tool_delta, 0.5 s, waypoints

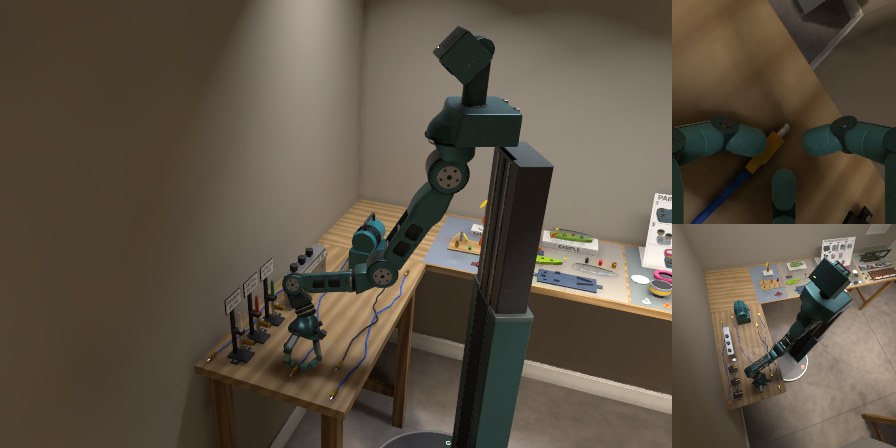R -117 1064 1267, -30 80 -52, -95 -30 8, 30, tips 0 -23 136, 20 12 136, -20 12 136. Base. Camera 1930, 0 43 90, 100 -1 0

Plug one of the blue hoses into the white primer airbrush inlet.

R488496513505503491499t500500500i500500500m500500500 B500500500
